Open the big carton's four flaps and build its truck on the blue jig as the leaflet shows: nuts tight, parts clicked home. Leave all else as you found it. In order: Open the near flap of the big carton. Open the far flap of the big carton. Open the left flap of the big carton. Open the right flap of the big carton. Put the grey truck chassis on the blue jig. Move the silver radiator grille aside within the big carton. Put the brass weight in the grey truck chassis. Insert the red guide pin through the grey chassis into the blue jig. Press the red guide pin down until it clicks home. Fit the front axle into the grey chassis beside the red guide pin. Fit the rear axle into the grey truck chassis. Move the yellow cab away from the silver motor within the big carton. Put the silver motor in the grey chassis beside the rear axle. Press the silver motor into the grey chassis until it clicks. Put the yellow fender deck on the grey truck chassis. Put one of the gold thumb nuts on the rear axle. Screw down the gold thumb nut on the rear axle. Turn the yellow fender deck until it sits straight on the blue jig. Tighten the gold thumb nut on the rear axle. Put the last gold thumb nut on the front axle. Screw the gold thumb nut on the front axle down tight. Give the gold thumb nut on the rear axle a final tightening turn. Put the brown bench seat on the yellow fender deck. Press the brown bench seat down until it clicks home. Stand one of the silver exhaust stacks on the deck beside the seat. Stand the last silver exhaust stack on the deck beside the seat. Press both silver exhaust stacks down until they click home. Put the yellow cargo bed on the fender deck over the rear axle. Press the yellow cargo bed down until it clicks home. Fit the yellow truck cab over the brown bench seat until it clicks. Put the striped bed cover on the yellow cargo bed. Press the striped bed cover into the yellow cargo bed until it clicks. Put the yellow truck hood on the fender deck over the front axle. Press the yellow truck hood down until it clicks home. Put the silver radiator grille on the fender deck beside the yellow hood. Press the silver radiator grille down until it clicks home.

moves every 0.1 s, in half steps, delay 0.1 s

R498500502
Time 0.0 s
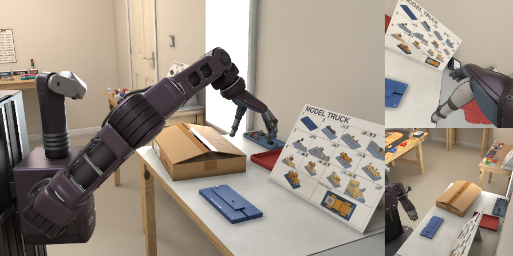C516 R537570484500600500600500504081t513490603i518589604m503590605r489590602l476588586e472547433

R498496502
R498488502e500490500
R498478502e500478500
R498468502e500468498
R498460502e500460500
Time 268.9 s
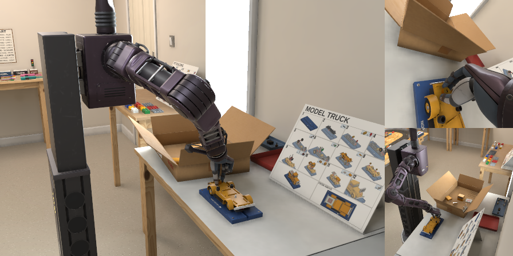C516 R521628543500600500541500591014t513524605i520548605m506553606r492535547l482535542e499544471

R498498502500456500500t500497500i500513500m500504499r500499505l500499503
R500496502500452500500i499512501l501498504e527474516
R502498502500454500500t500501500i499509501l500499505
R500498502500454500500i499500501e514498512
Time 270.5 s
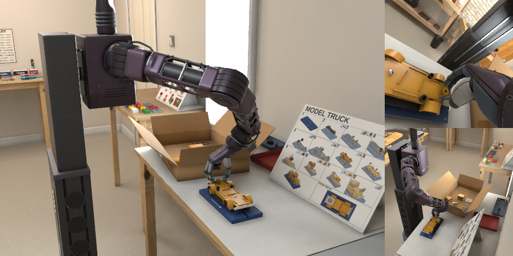C516 R521627543500600501402500481025t513520605i520558605m506558605r492534555l482532550e523544500

R500504500498412498500e526474568
R500502500500432498500
R498500500500464500500
hold
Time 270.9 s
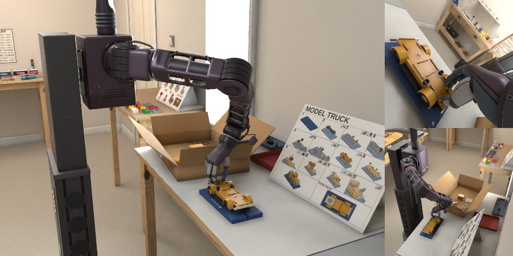C516 R521628543500600500426500433025t513520605i520558605m506558605r492534555l482532550e529539514

hold
hold
R498500500500504498500t500505500i500496500m500495500
R498502500500506498500i500495500
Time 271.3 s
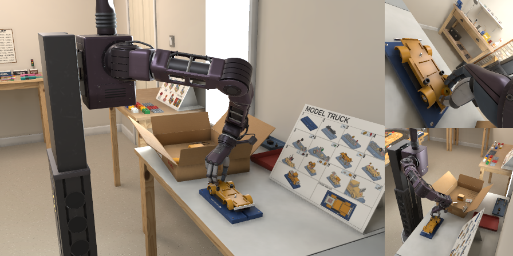C516 R521628543500600500428500431025t513520605i520558605m506558605r492534555l482532550e529539515

R498500500500508500500t500505500i500495500m500495500
R498500500500512500500t500505500i500495500m500495500
R498498500500532500500t499500500i500495500m500495500
R496498501500554500500i500495500m500495500
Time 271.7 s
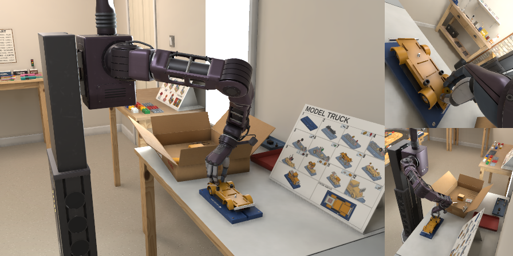C516 R521628543500600500422500437014t513525605i520552605m506552605r492534555l482532550e528539514

R496500501500574500500i500495500m500500499e487504460
R496500503500588500500i500495500
R498500502500596500500i500494500
R498500502500600500500t501505499i500498499m499497500
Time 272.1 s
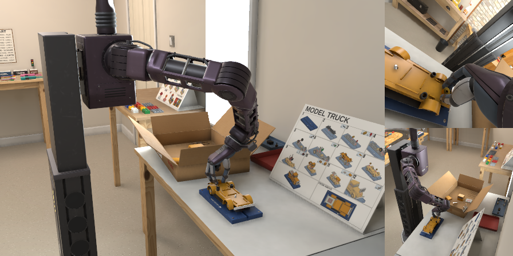C516 R521628543500600500401500489013t512524605i520547606m506552605r492534555l482532550e526540505

R499498504500604500500t501510498i499497498m499495499r500500499l501501499
R499498504500608500500t501508498i499499498m500496499r500500497l501500498
R499500504502608498500i499497499
R499500504502608498500t500508498i499496499m500496499l500500498
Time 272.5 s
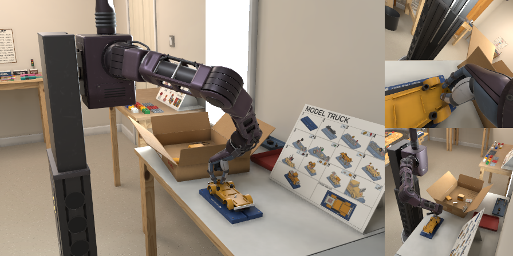C516 R521628543500600499420500560010t513526605i520546605m505551605r492534554l482533549e518542490

R501500504500606500500t500509498r500500498l500500498
R501500504500600500500m499495498r500500498
R502500502500582500500t501510497i499496498m500494497r500500498l501501498e465492464
R502500502502562500500t501510497m500493497r500500498l501501498
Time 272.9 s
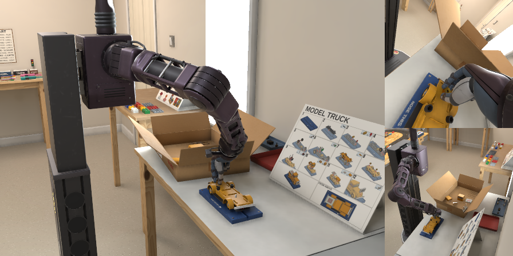C516 R521628543500600499481501598009t512527605i520546605m505551605r492533551l482533546e508540478

R500502502500550500500t500509497r500500498e478504481
R499500504500550500500t500509497i498495498r500500498l500500498
R499500504500552500500t500508497i498496498r500501498
R500500502500552500500t501507498i499498499m499494497l500501499e464530478
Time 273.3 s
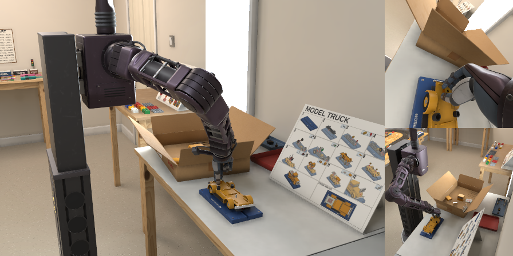C516 R521628543500600500518501598009t512527604i520545605m506551605r492533549l482534544e503541473

R502500502500550500500m499494498
R502500500500532498500r500501499
hold
R502500502
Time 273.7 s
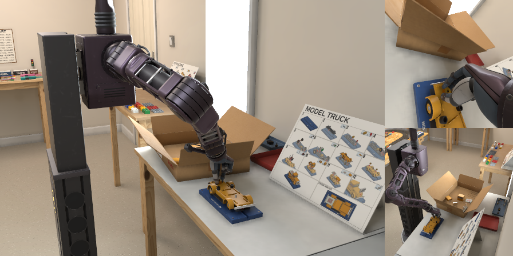C516 R521628543500600500544500590009t512527604i520546605m505551605r492535548l482534544e498545470

Rt500508498m500493497r499501499l500501499
Rt500509498
R502500500500498500500t500504499i500499500m500497499r500501500
R502500500500496500500t500499500i500501500m500501500r501499501l500499501
R502500500500494500500t500497500i500502500m500503500l500499501
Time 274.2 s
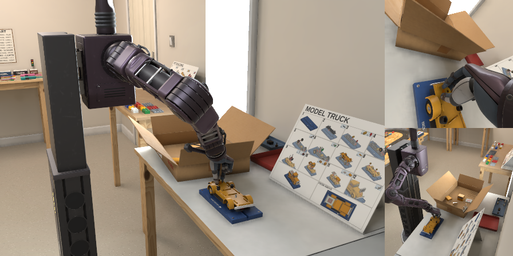C516 R521628543500600500544500590009t512527604i520546605m505551605r491536547l482535543e498545470

R500500500500492500500t500496500i500505500m500504500
R500500500500480500500t500493500i500511500m500507500r500500502l501499502
R500498500500462500500t500496500i500513501m500505500r499500502l500499503
R500496502500450500500i500513501m500503500r499499505
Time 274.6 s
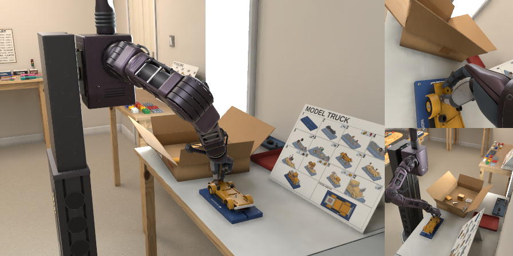C516 R521628543500600500537500593017t512523604i520549604m505556606r492535548l482534544e498544470

R503496504500448500500i499512501e532474519
R501496504500448500500r500500502l501499503
R501496504498446500500i500499500r500500502
R498498502498432500500i500495500r500500502
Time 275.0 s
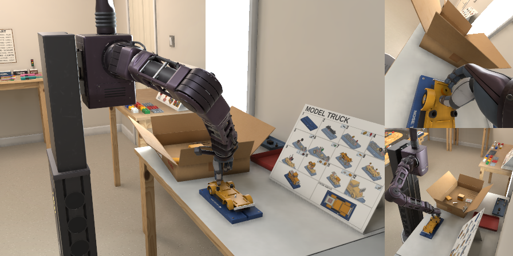C516 R521627543500600500502500600028t512520604i520563605m505559606r491534553l482533547e504540473

R498498502500416500500l500500501e532512533
R498498502502406502500i500497500r500500502l500500501
R501498504502406500500r500500501
R498502502500408500500e542512554
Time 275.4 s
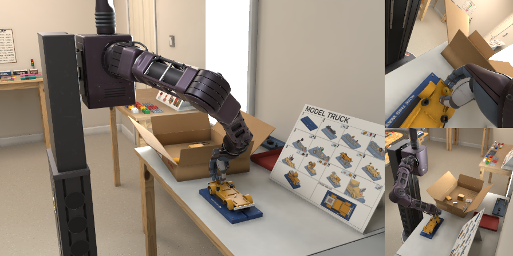C516 R521627543500600500448500586026t512520604i520559605m505559606r492534555l482533549e510543480

R498504500498410500500
R500504500498418500500
R500504502500428498500e531506551
R500504500498456498500
